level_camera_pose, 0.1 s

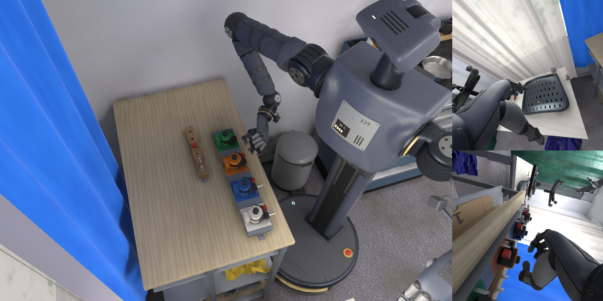R 72 1107 789, -81 43 -41, 41 -9 -91, 11, tips 18 29 106, 18 65 107, 6 44 70, -10 40 62, -22 40 57. L 406 792 190, 0 100 0, 75 0 66, 96, tips 15 12 123, 21 -106 124, 4 -106 125, -13 -107 122, -28 -104 102. Base. Camera 1199, 0 82 57, 100 0 0
R518777447419543459541491409011t500500500i500500500m500500500r500500500l500500500 L601698297500600500575500566096t500500500i500500500m500500500r500500500l500500500 B500500500

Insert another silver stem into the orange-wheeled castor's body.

R514775447424555465534487407011t500499500m500500504r500500502l501499502
